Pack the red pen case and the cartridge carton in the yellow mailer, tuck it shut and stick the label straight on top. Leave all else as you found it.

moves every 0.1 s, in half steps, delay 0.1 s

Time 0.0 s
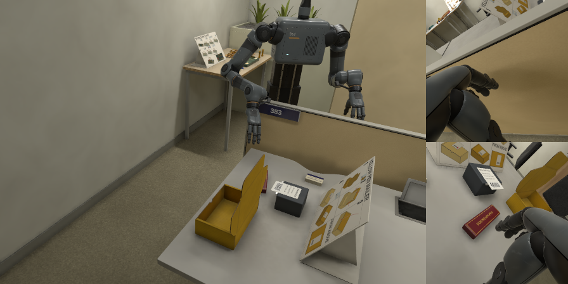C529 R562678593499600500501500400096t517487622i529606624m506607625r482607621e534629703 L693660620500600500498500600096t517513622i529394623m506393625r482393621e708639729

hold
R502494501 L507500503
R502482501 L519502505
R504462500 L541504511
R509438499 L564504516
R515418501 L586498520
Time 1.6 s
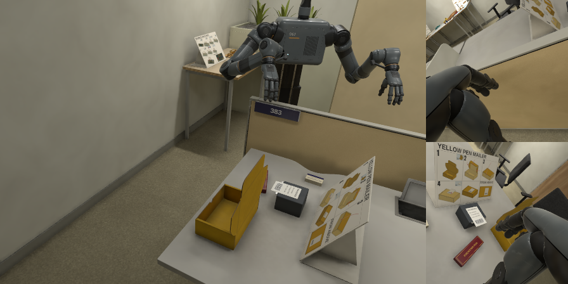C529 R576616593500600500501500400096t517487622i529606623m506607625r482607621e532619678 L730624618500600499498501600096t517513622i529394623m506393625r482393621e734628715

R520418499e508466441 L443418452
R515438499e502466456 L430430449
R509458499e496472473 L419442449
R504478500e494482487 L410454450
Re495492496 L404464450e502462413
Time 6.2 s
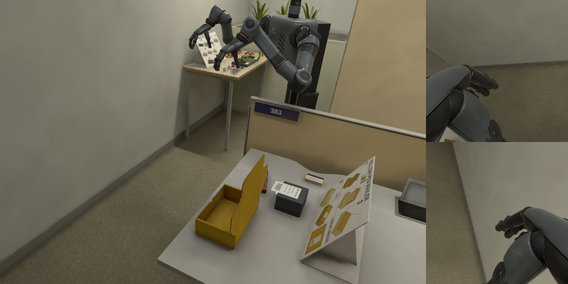C529 R489601738500600500405500469096t517487622i529606623m506607625r482607621e546612807 L523601634500600500595500531096t517513622i529394623m506393625r482393621e611609610

R501498496
hold
hold
hold
hold
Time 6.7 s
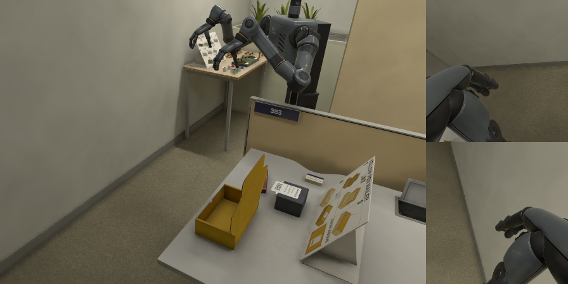C529 R489601738500600500405500470096t517487622i529606623m506607625r482607621e546611806 L523601634500600500595500531096t517513622i529394623m506393625r482393621e611609610

B500500497
B500500489
B500500477
B500500465
R500500506 L498498506 B500500455
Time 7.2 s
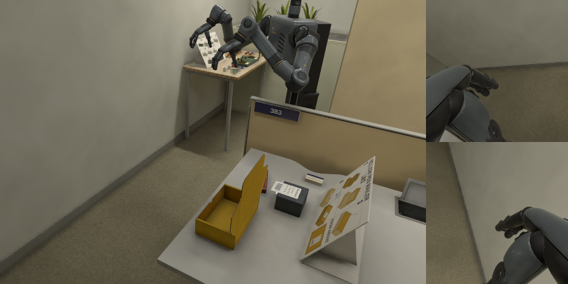C529 R490601744500600500404500474096t517487622i529606623m506607625r482607621e551611811 L519601638500600500596500527096t517513622i529394623m506393625r482393621e604609612

B500500446
L499500504 B500500438
R501500503 B500500432
B500500427
B500500423
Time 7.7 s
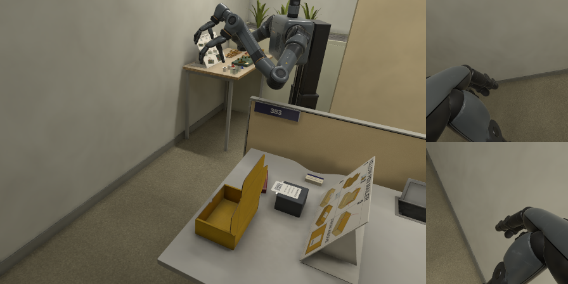C529 R497601776500600500400500496096t517487622i529606623m506607625r482607621e573611828 L502601666500600500600500505096t517513622i529394623m506393625r482393621e578609622

B500500420
B500500419
B500500421
B500500423
B500500427
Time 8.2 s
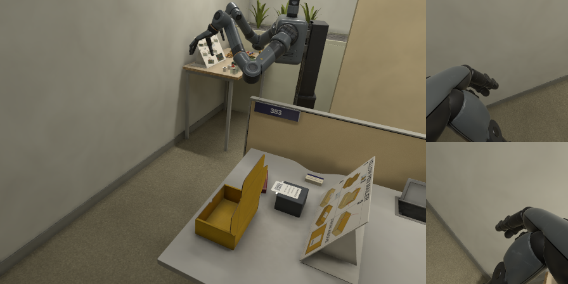C529 R517601814500600500403500525096t517487622i529606623m506607625r482607621e605611842 L490601707500600500597500475096t517513622i529394623m506393625r482393621e549609643

B500500434
B500500441
B500500449
R499500497 B500500458
B500500469
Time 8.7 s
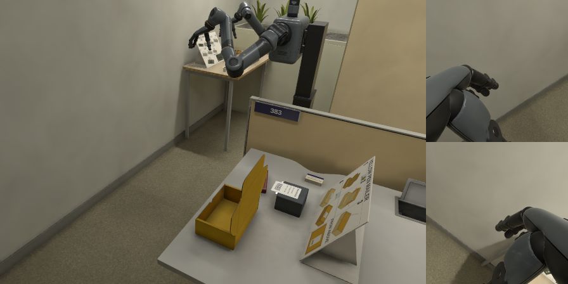C529 R540601838500600500411500546096t517487622i529606623m506607625r482607621e630612845 L489601740500600500589500454096t517513622i529394623m506393625r482393621e533609663

R499498497 L500500496 B500500480
R497498497 B500500491
L500500496 B501500500
B504500506
B508500510
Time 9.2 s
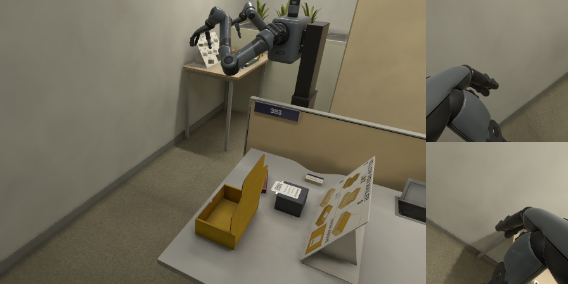C529 R545601842500600500414500551096t517487622i529606623m506607625r482607621e633611845 L490601747500600500586500450096t517513622i529394623m506393625r482393621e531609666

B512500513
B515500516
B519500519
B523500523
R497500497 B526501527
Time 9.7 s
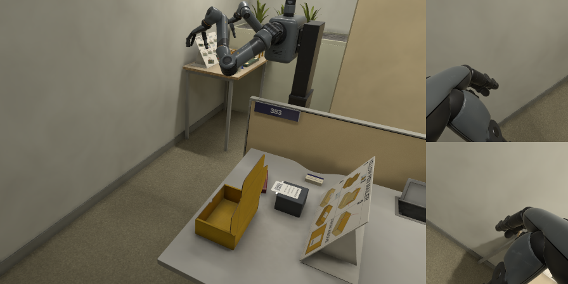C529 R532601841500600500411500546096t517487622i529606623m506607625r482607621e618611849 L482601743500600500589500455096t517513622i529394623m506393625r482393621e527609664

L496502499 B529501531
B532501533
B536501535
B539501539
L500500500 B542502543
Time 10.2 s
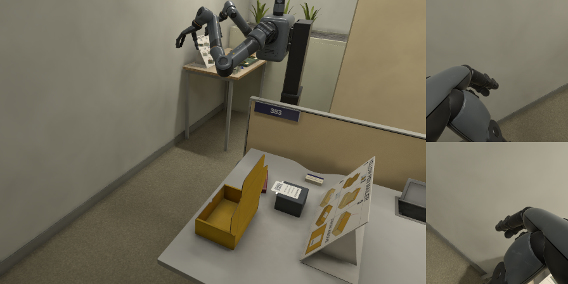C529 R503601835500600500406500534096t517487622i529606623m506607625r482607621e586611854 L466601732500600500594500466096t517513622i529394623m506393625r482393621e520609659

B545502546
B548502548
B550502550
B553503554
B556503557
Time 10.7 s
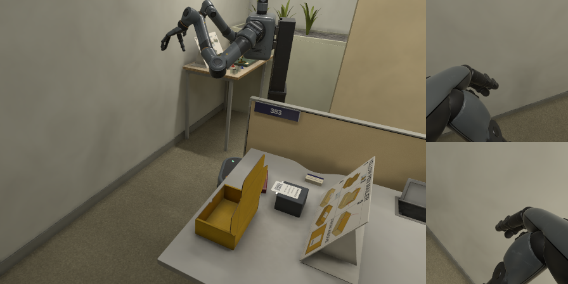C529 R462601821500600500401500517096t517487622i529606623m506607625r482607621e539611855 L445601712500600500599500484096t517513622i529394623m506393625r482393621e511609650

R499500497 L499500497 B559503558
B560503559
B562504562
B564504566
B565504566
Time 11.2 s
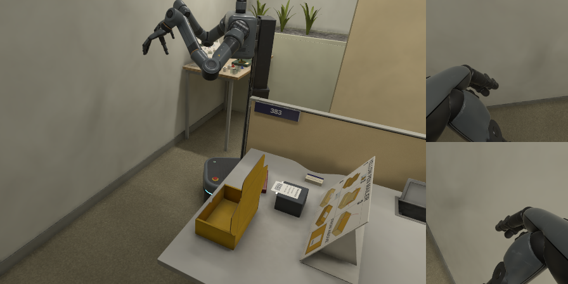C529 R415601793500600500400500494096t517487622i529606623m506607625r482607621e481611842 L423601683500600500600500507096t517513622i529394623m506393625r482393621e502609637

R500500496 B568505566
B570505569
B570505570
B571505570
B572505571
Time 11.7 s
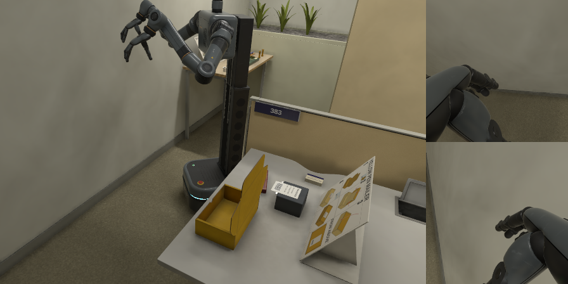C529 R371601748500600500405500468096t517487622i529606623m506607625r482607621e422611813 L407601644500600500595500533096t517513622i529394623m506393625r482393621e496609620

B574505572
B573506573
L501502496 B573506574
L503500497 B573506573
B574506571
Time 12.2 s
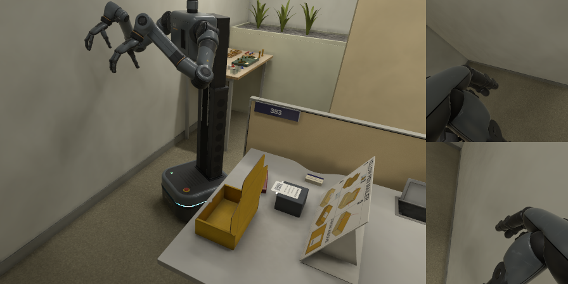C529 R339601689500600500418500443096t517487622i529606623m506607625r482607621e369611766 L403601600500600500582500558096t517513622i529394623m506393625r482393621e494609602

B574506572
B574506572
B572506571
B571505569
B571505569
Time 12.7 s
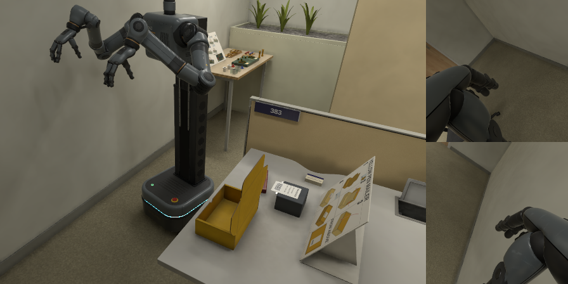C529 R324601624500600500437500422096t517487622i529606623m506607625r482607621e332611706 L411601555500600500562500578096t517513622i529394623m506393625r482393621e498609583

B569505568
B569505568
B568505565
B565505563
B563504560
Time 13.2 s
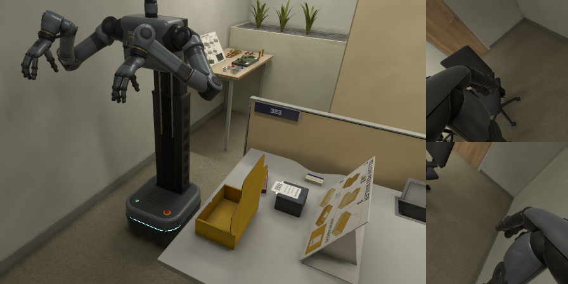C529 R328601560500600500460500408096t517487622i529606623m506607625r482607621e314611642 L430601517500600500539500592096t517513622i529394623m506393625r482393621e506609567

B562504558
B560504556
R501498503 B558503555
B555503551
B552503549
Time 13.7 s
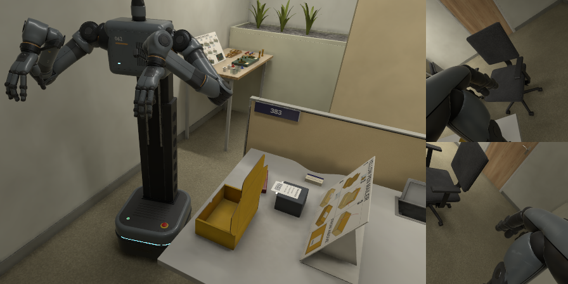C529 R347601503500600500485500401096t517487622i529606623m506607625r482607621e312611585 L456601487500600500515500599096t517513622i529394623m506393625r482393621e516609556

B550502547
B548502543
B545502542
L498500499 B541502539
B539501534
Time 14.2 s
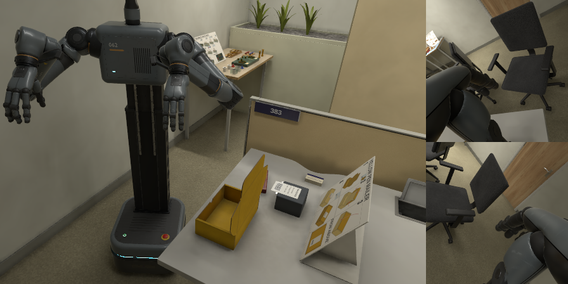C529 R369601466500600500503500400096t517487622i529606623m506607625r482607621e320611540 L479601470500600500497500600096t517513622i529394623m506393625r482393621e526609548

R499498504 B536501531
B533501530
B529501527
B526500522
B522500518
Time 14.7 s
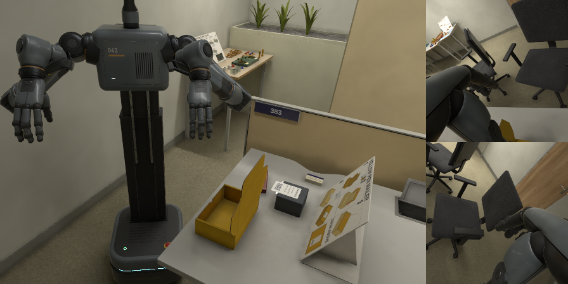C529 R386601445500600500514500401096t517487622i529606623m506607625r482607621e329611512 L495601461500600500486500599096t517513622i529394623m506393625r482393621e533609544

B518500517
R496498505 L497498503 B515500516
B512500512
B509500509
B505500506
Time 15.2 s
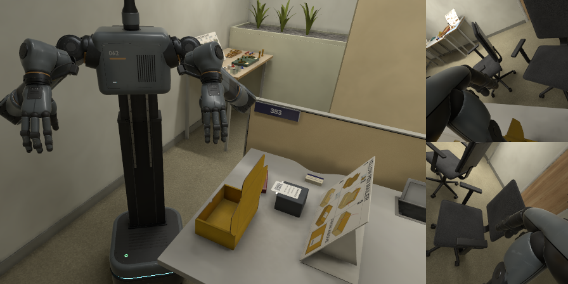C529 R394601436500600500519500402096t517487622i529606623m506607625r482607621e334611500 L502601457500600500481500598096t517513622i529394623m506393625r482393621e536609541

B501500506
B500500512
B500500524
R504500501 B500500537
R507500498 B499500548
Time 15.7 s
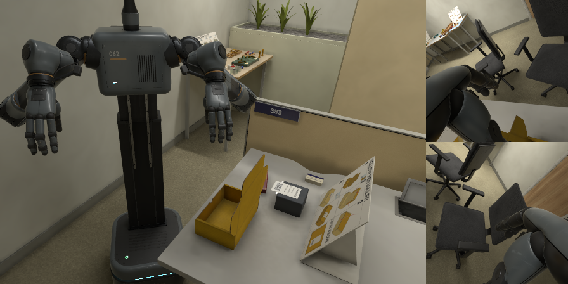C529 R401601434500600500524500403096t517487622i529606623m506607625r482607621e339611494 L508601460500600500476500597096t517513622i529394623m506393625r482393621e538609548

L506502500 B500500557
B500500565
R501500503 B500500570
R502500501 B499500574
L499498502 B499500577
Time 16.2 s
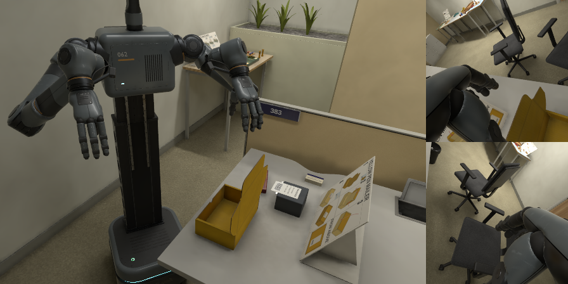C529 R435601433500600500545500411096t517487622i529606623m506607625r482607621e362611476 L533601483500600500454500589096t517513622i529394623m506393625r482393621e542609577

L501500503 B500500578
L501500503 B500500576
B500500571
B499500564
B499500556
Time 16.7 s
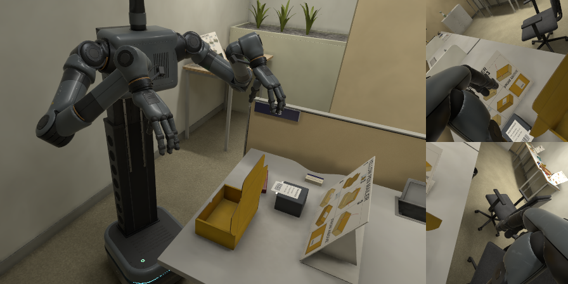C529 R478601443500600500570500429096t517487622i529606623m506607625r482607621e391611463 L556601521500600500430500571096t517513622i529394623m506393625r482393621e537609610

L496498499 B500500546
R496500499 B500500535
R497500497 L500500496 B500500523
B500500510
R494500498 L497500497
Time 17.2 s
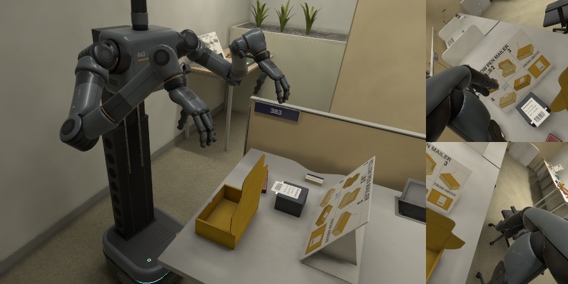C529 R493601451500600500578500437096t517487622i529606623m506607625r482607621e405611460 L562601537500600500422500562096t517513622i529394623m506393625r482393621e532609623

hold
R498500499
hold
L502500501
hold
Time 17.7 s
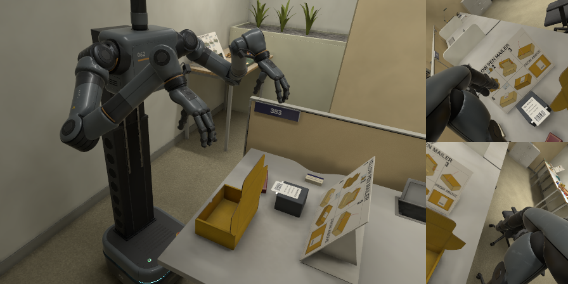C529 R492601450500600500578500437096t517487622i529606623m506607625r482607621e404611461 L561601536500600500422500563096t517513622i529394623m506393625r482393621e533609622

hold
hold
hold
R500502500
R500506500e500506500 Le503504497
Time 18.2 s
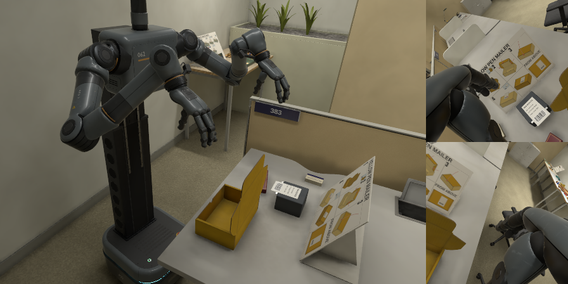C529 R492601450500600500578500437096t517487622i529606623m506607625r482607621e404612461 L561601536500600500422500563096t517513622i529394623m506393625r482393621e533609622

R500512500e500512500 L500498500
R500514500e500516500 Le507508492
R500518500e500518500 Le508510490
R500522500e500522500 Le508512490
R500524500e500526500 Le511514489
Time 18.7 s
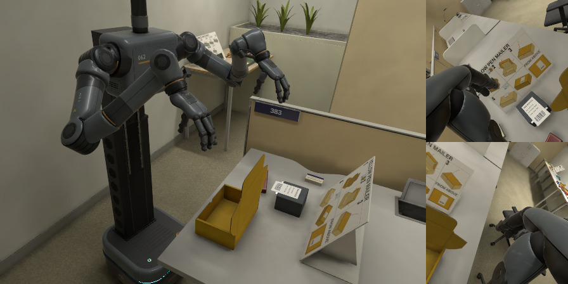C529 R492605450500600500578500437096t517487622i529606623m506607625r482607621e404616461 L561601536500600500422500563096t517513622i529394623m506393625r482393621e534612620

R500526500e500528500 Le511514487
R500530500e500532500 Le512516485
R500534500e500534500 Le513516483
R499536502e500538500 Le514518482
R500538500e500538500 Le514518482
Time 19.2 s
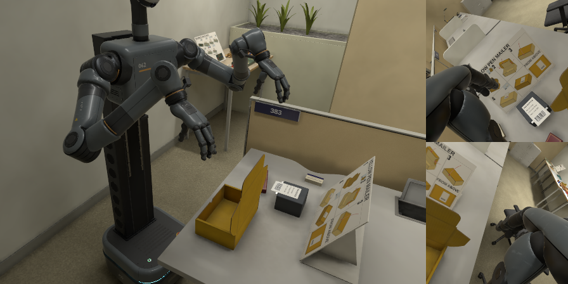C529 R492614450500600500578500437096t517487622i529606623m506607625r482607621e404625461 L561601536500600500422500563096t517513622i529394623m506393625r482393621e537616616

R500540500e500540500 L502498501e514516482
R500542500e500540500 Le514516482
R500542500e497542501 Le515512484
R498544499e497542501 Le516506493
R500544500e497544501 L500500500e516498502
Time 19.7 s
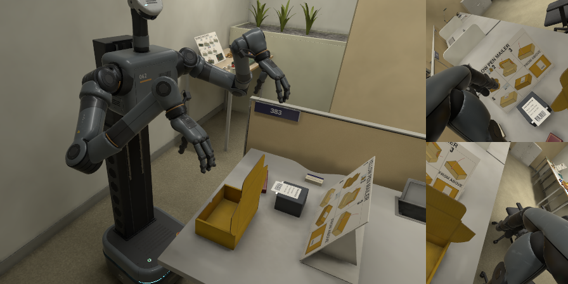C529 R492625450500600500578500437096t517487622i529606623m506607625r482607621e404636461 L561601536500600500422500563096t517513622i529394623m506393625r482393621e541620612

R499546502e497544501 Le515496506
R499546502e497544501 Le513496505
R500544500e500544500 Le512498502
R500542500e500542500 Le511498500
R500542500e500542500 L500500500e508500501
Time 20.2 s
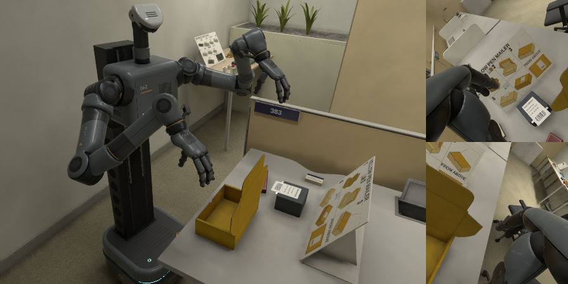C529 R492637450500600500578500437096t517487622i529606623m506607625r482607621e403648461 L561601536500600500422500563096t517513622i529394623m506393625r482393621e545619613

R500540500e500542500 Le506500500
R500540500e500540500 Le506500500
R500538500e500538500 Le504502500
R500536500e501538498 L500500500e503502497
R500532500e505538498 Le503504497
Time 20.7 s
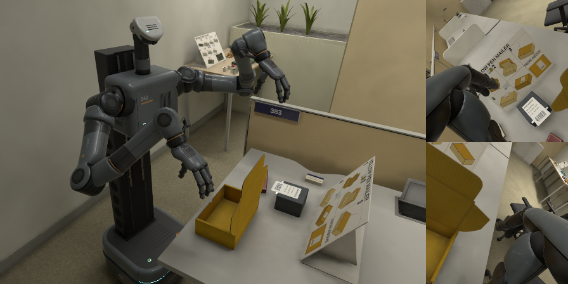C529 R492648450500600500578500437096t517487622i529606623m506607625r482607621e403659461 L561601536500600500422500563096t517513622i529394623m506393625r482393621e546620613

R500530500e505538498 Le502506494
R500528500e503532499 L502500501e501504496
R498524499e501526498 Le501502498
R498520499e500520500 Le500502500
R499516502e500516500 L500502500500498500500e500502500
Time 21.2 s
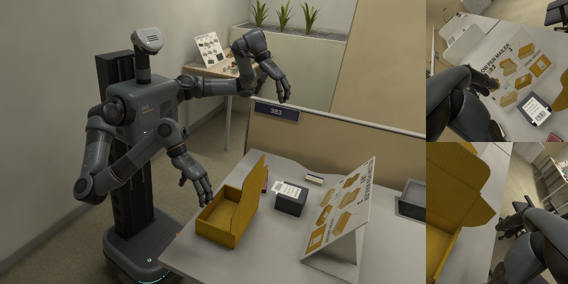C529 R492656450500600500578500437096t517487622i529606623m506607625r482607621e404667461 L561601536500600500422500563096t517513622i529394623m506393625r482393621e546620612

R499514502e500512500 Le500502500
R500510500e500510500
R500506500
hold
hold
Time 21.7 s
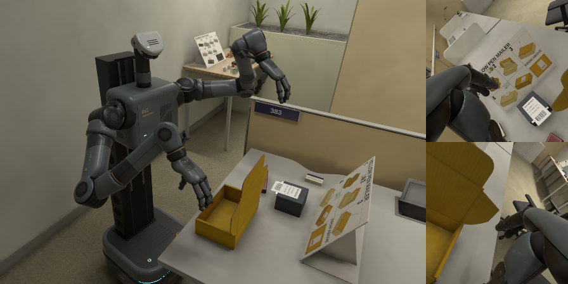C529 R492659450500600500578500437096t517487622i529606623m506607625r482607621e404669461 L561601536500600500422500562096t517513622i529394623m506393625r482393621e546621612

R507502509500498500500t500501501i500499501m500498500r500498500e501496496 L506510502e499502513
R515504523t500507502i499493501m500493500r501493500e501488492 L516522504e496502526
R526506544500494500500t500511501i499492501m500488500r501488500e509482488 L531540508500498500500e492500548
R538510562500490500500t500509501i499493500m500490500r500495500e524490494 L546556514e487496566
R547512578500490500500t500505500i499495500m500495500r500495500 L558572516500498500500e481498576
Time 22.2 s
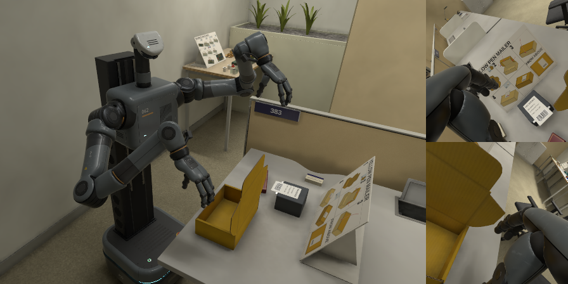C529 R498660459500600500580500441083t517498624i528597625m506596625r483597621e407666459 L567609537500600500421500562096t517513622i529394623m506393625r482393621e545621621

R553514589500488500500t500504501i500496501 L564582516500496500500e482508564
R554518594500488500500t500501500i500498500m500499500 L566586517
R554520594501488498500 L567586515498496499500
R552518593501488498500 L567584515498496499500e493540519
R551520595500486500500 L567584515500496500500
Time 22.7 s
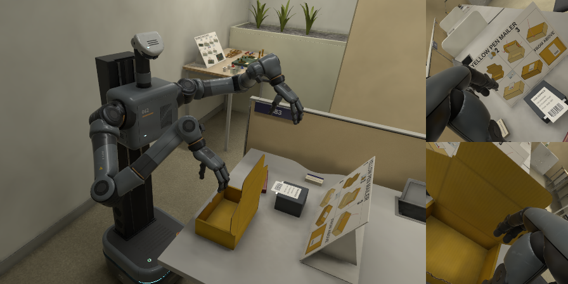C529 R512665483500600500586500450078t517500624i528593625m506594625r483594621e423667462 L586631541500600500419500559096t517513622i529394623m506393625r482393621e541627633

R551522595500486500500 L567586515500496500500
R550524592503488499500 L565584514498496499500
R553526591503488499500 L564584516499496497500
R556528588501488498500 L566584517501496498500
R559530587501488498500 L567584515500496500500
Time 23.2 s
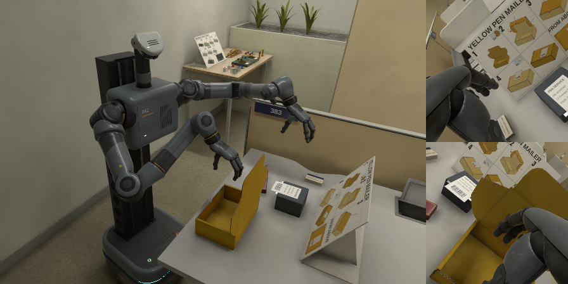C529 R525671506500600500591500459078t517500624i528593625m506594625r483594621e440667471 L602652545500600500417500556096t517513622i529394623m506393625r482393621e540635634

R561532581501488498500 L566584513500496500500
R564534578500488500500e553488542 L567584515499496497500
R569536576500490500500e553480540 L567584515499496497500
R573536571501490498500e554466532 L567584515501496498500
R575538566501490498500e551466535 L565582514501496498500
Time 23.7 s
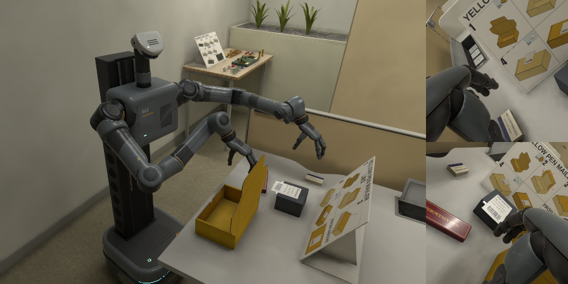C529 R543680528499600499595501469078t517499624i528593625m506594625r483594621e456662482 L621675549500600500415500553096t517513622i529394623m506393625r482393621e541644628

R579540561503490499500e549474551 L560574510498496499500
R581540557503490499500e545480560 L552562509498496499500
R575536550501490496500 L536544507
R563530542501492496500e534476550 L520524503
R545520528e526472533 L509508499
